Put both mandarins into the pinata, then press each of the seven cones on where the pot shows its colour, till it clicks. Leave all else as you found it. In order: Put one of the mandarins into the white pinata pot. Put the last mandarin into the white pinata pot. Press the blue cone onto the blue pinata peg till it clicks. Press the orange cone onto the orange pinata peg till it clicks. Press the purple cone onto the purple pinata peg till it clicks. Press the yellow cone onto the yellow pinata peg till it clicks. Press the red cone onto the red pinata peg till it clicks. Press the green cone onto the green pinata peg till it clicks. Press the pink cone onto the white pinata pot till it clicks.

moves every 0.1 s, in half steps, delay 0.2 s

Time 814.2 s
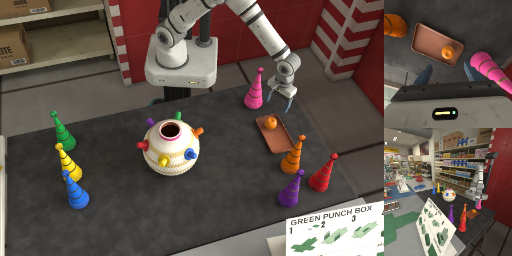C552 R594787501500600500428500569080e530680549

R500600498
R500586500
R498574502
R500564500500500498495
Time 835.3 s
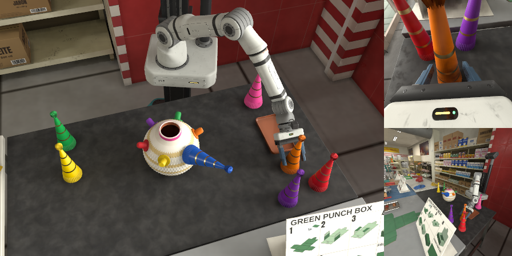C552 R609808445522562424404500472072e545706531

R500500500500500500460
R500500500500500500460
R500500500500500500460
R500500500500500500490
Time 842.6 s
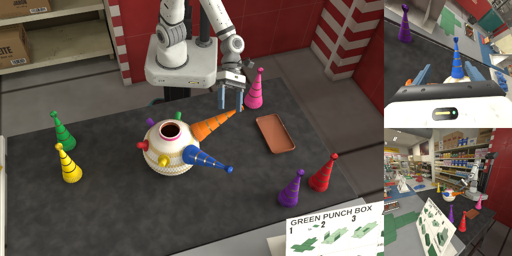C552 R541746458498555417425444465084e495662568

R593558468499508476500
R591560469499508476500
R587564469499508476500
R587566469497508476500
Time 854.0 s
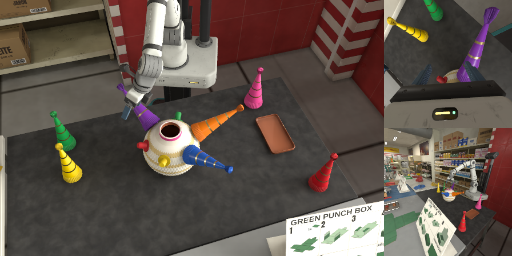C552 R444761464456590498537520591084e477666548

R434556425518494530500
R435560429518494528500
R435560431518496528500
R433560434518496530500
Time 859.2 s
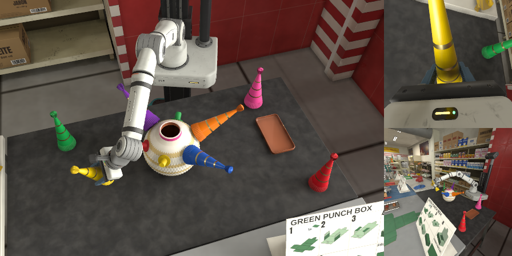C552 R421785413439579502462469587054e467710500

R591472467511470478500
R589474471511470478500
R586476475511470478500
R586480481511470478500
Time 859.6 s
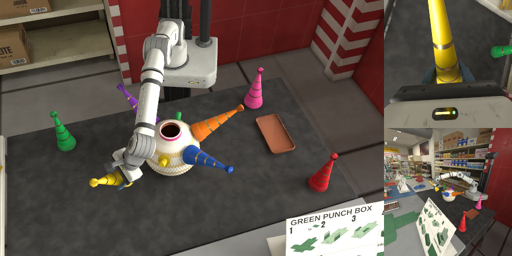C552 R440778405453588497439470573054e473712499

R585484487511470478500
R584490496513470478500
R579496504515470478500
R568502514517472478500
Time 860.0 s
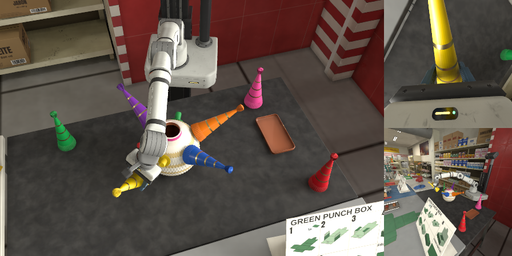C552 R459775401468595496420475555054e478715497

R555506519518474480500
R535510520516480484500
R516510518513486488500
R503504512
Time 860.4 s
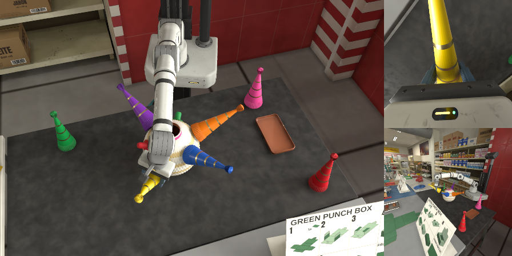C552 R473775404483598503408483535054e481718495

R500498504502498498500
hold
hold
R499508510
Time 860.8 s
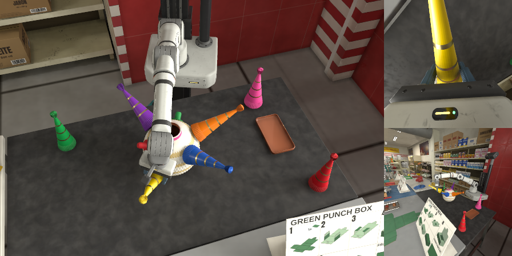C552 R474776406487599507406485529054e481719495

R503516522500498502500
R503516524
R505512522500500500500
R505510522
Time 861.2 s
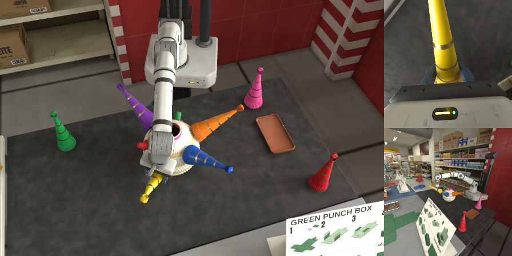C552 R474779409486599507405484529054e481715497

R505512526
R505512526
R505512524
R504510520
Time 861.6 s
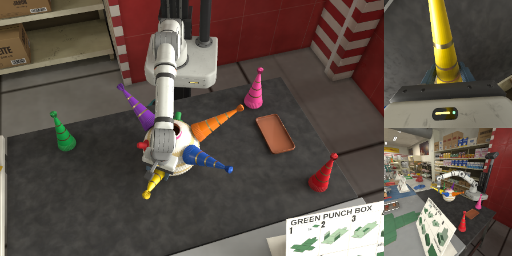C552 R475781414486599507406485529054e481708501

R504508516
hold
R501504506
hold
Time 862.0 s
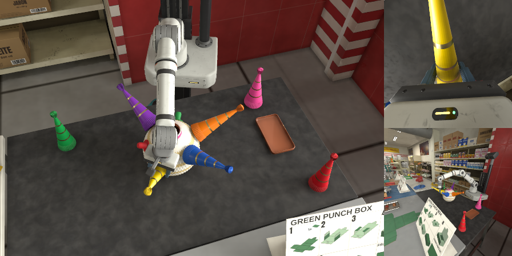C552 R476783417486599506406485529054e482703504

hold
R500502502
R500500500
hold
hold
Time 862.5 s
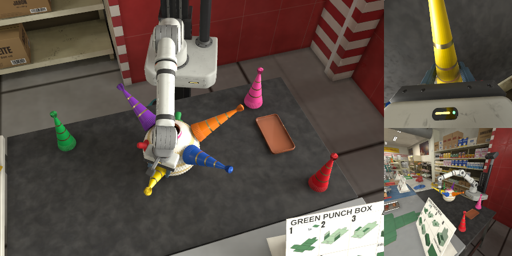C552 R476783417486599507406485529054e482703504

R500500500500500500520
hold
hold
hold
R498500502
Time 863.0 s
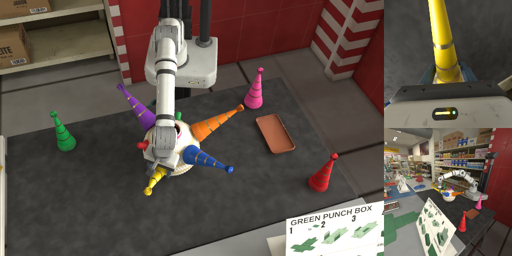C552 R476783417486599507406485529070e482703504

hold
R500500500
hold
hold
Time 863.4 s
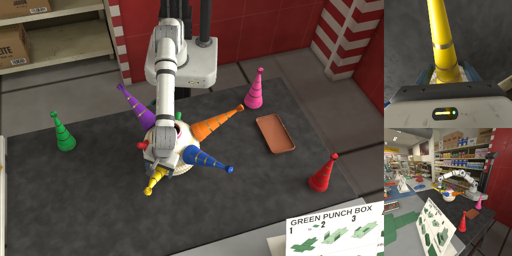C552 R476783417486599507406485529074e482703504

hold
R504472500500500500510
R510442497
R526418499492496501500
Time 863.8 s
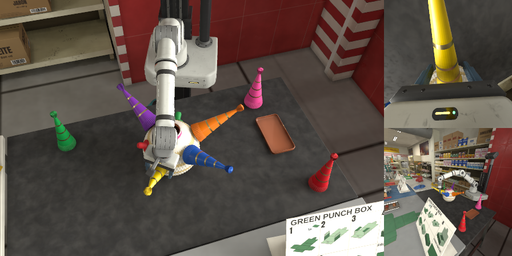C552 R476781417486599507406485529075e482703504

R544412501486494502500
R567418508484492502500
R586438514484492502500
R599456516484492502500
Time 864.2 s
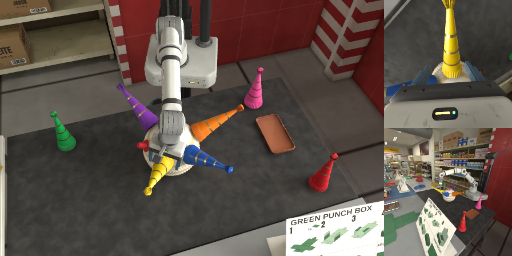C552 R483765417485599500405486527084e484697508

R603466519484494500500
R605476521486494500500
R607486521486494500500
R609496521486492500500
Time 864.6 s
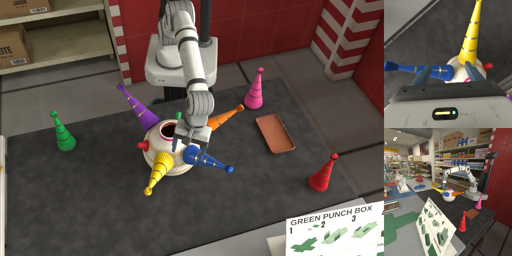C552 R504757420485598487404488524084e493688517

R609500521486492500500
R608506523486492500500
R607512521486494500500
R607516521486494500500
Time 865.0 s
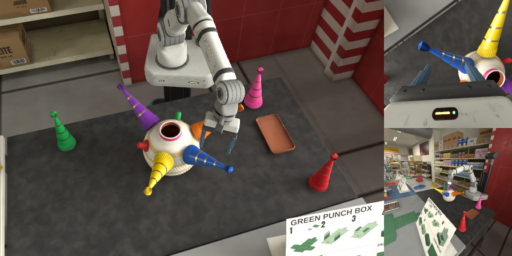C552 R528756425485596476402490519084e502684524

R608520523484492500500
R606522523484492500500
R606524523486492500500
R606528523486492498500
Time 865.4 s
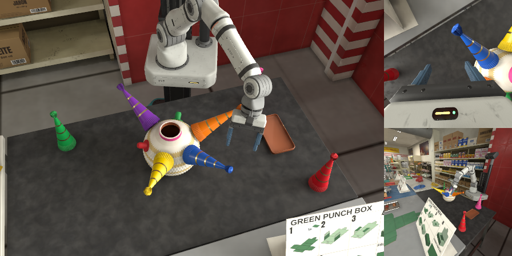C552 R551760430486593465402491515084e512684529

R604530525484492498500
R602528528484492498500
R604530525484492498500
R604532525484490498500
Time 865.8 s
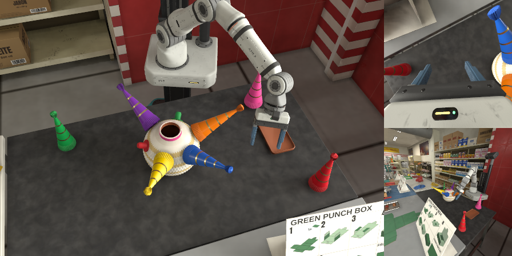C552 R576766436490587453401494510084e525687532

R602530528484490498500
R602530530481490496500
R602534530481490496500
R602534528481490496500
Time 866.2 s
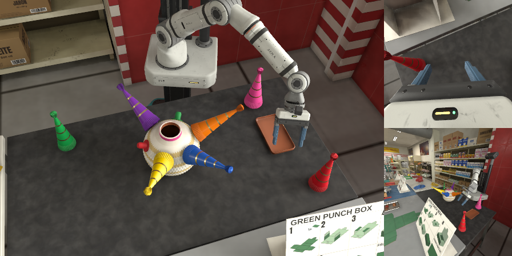C552 R595772441494582443400496505084e534692534

R602536526479488496500
R601542520477486495500
R596546510475486495500
R570540495477488497500
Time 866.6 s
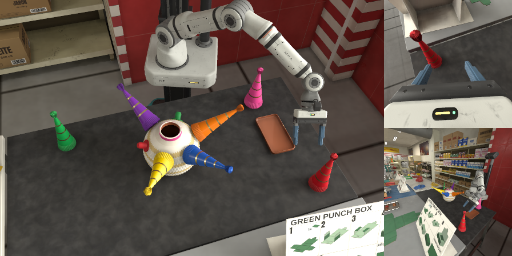C552 R617780447501573431400498497084e546701538

R543532487481492496500
R517516488490496497500
hold
R500498498
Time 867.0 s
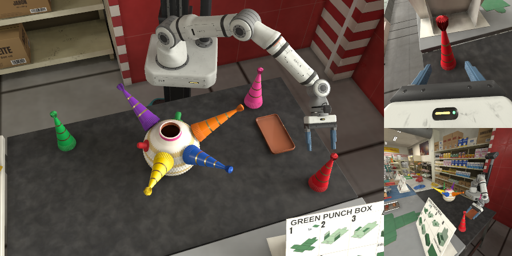C552 R631789446508562422401500490084e555713538

hold
R499504494
R502526468
R507552439500498500500
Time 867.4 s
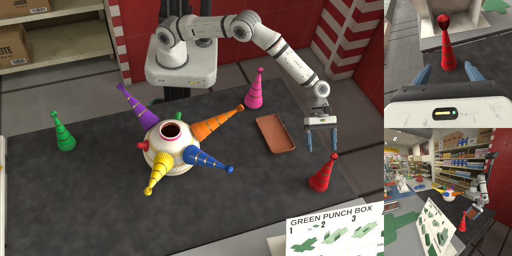C552 R631789446508562422401500490084e555713538

R508566431
R506558437
R506548447
R506544453500500498488
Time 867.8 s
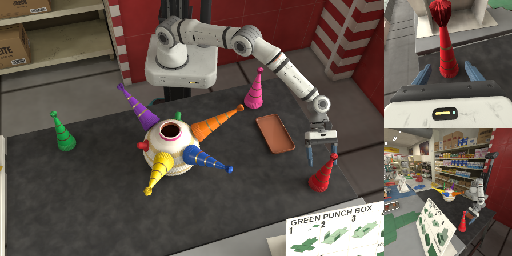C552 R632800432508562422401500489084e557730529

R506532463
R503520475
R502510488
hold
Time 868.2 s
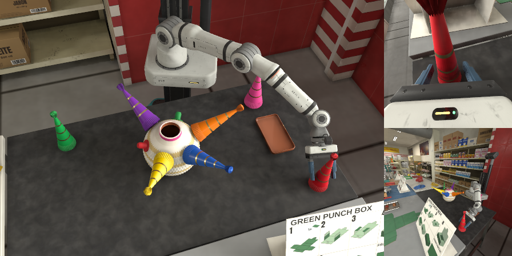C552 R633807425509562422401500489072e558742526

hold
R500498502500498500460
R500498500500500500460
R498498500500500500460
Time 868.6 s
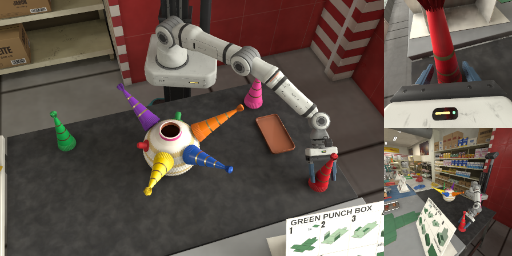C552 R634808424509562422401501489072e558745525

hold
R500500500500500500460
R500502500500500500460
R500500500500500500490
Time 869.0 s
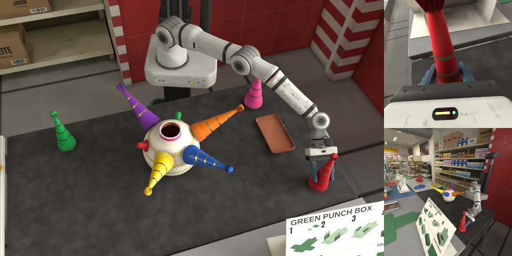C552 R633808424509562422401501488054e558744525

R500500500500500500490
R500500500500500500490
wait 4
R496474500502500500500
R490444501504502498500
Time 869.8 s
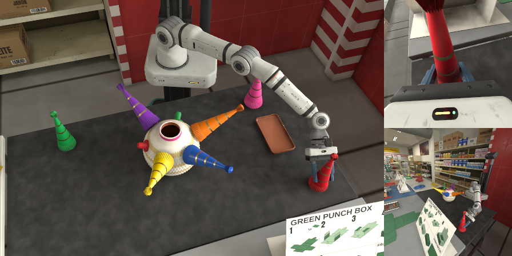C552 R633808424509562422401501489053e558745525

R470418500511504493500
R447414498517506490500
R429416497521508489500
R419424496521508489500
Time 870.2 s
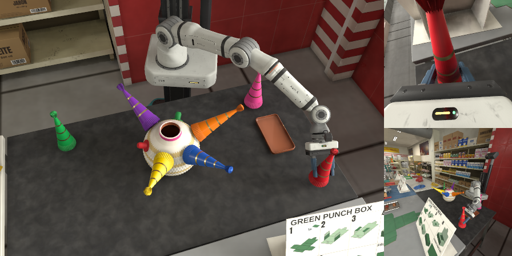C552 R627794423510566426401506491053e553728525

R413434497519508490500
R407440497517508490500
R403444498517508490500
R401446500517508490500
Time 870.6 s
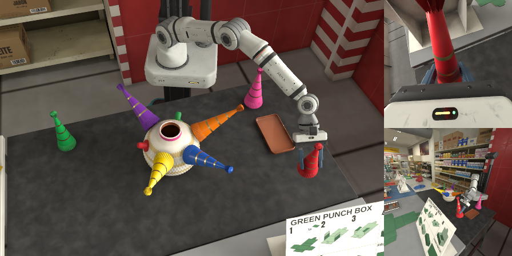C552 R609779423512575435401515498053e540707525

R400450502515508490500
R400452504513508490500
R400454504513508490500
R398456505513508490500
